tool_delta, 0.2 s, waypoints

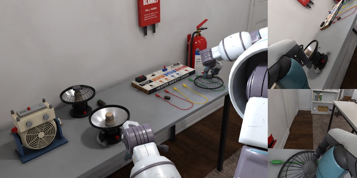R 455 797 1643, -18 89 41, 92 1 39, 20, tips 21 30 153, 23 85 154, 9 55 79. L -70 704 848, -32 91 28, 4 31 -95, 46, tips 22 -12 153, 21 -103 155, 9 -54 93. Base. Camera 1632, -3 47 88, 100 6 0

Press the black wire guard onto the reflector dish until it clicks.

R504500493500500500485t503534489i506466488m500499500 L500500500500500500501t500501500i499500500m500500500 B500500500
